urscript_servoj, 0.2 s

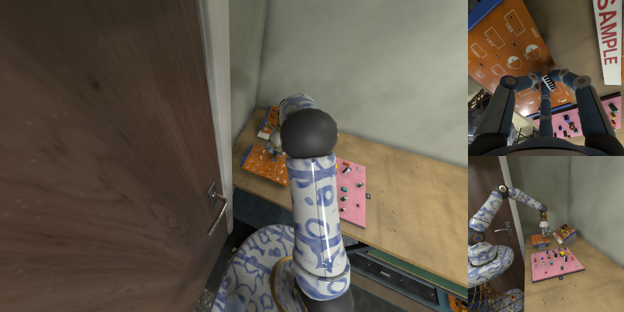R joints -43 40 -27 90 20 56 68, 523 212 55, -1 -1 -100, 53 -85 0, 11, tips 0 -13 146, 14 8 147, -11 6 147. Torso joints 536. Base. Camera 6 183 677, 53 25 -81, 43 -90 0
servoj([-0.7559, 0.6917, -0.4743, 1.5671, 0.3566, 0.9828, 1.1888])
rq_move(235)
set_thumb([0.000, -0.013, 0.146])
set_index([0.014, 0.008, 0.147])
set_middle([-0.011, 0.006, 0.147])
set_torso([0.536])
set_base([0.000, 0.000, 0.0000])

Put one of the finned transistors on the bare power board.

servoj([-0.7549, 0.6928, -0.4723, 1.5766, 0.3582, 0.9722, 1.1847])
rq_move(255)
set_thumb([0.000, -0.009, 0.144])
set_index([0.006, 0.004, 0.143])
set_middle([-0.004, 0.002, 0.143])
set_base([0.000, 0.000, -0.0006])
